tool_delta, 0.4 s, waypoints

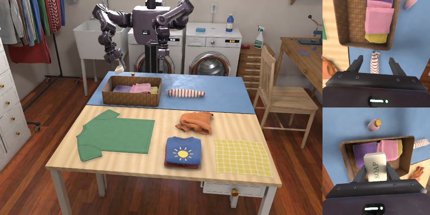R -267 690 1639, 39 92 -4, 92 -39 -9, 56. L 6 667 1628, -4 100 -5, 9 5 99, 77. Base. Camera 870, 0 51 86, 100 0 0

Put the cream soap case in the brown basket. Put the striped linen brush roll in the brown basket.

R498473580543500501496 L499500500500500500500
